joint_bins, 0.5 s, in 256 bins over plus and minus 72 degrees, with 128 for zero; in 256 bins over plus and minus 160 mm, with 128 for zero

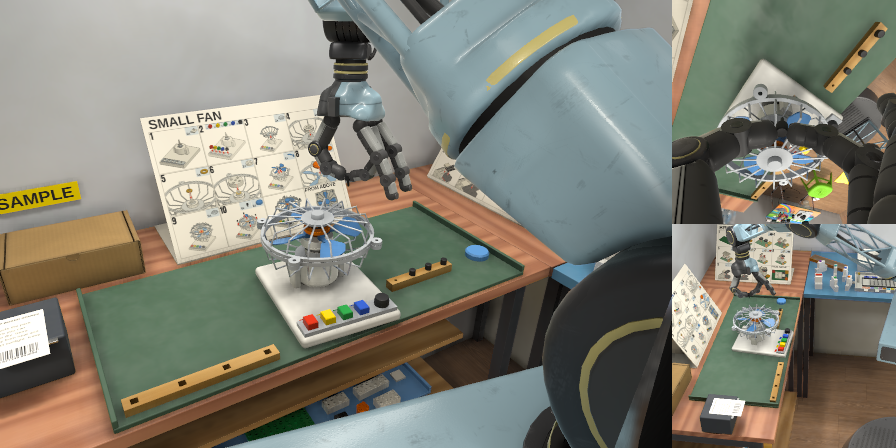R joints -22 55 -47 85 42 68 104, 784 -75 196, -13 4 -99, -74 -66 7, 8, tips 0 -19 158, 30 100 173, 0 12 160, -30 100 174. Torso joints 570. Camera -49 235 566, 84 -29 -46, -32 -95 1

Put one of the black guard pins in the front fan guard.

130 133 133 123 127 125 120 0 128 128 128 128 128 128 128 128 128 128 128 128 128
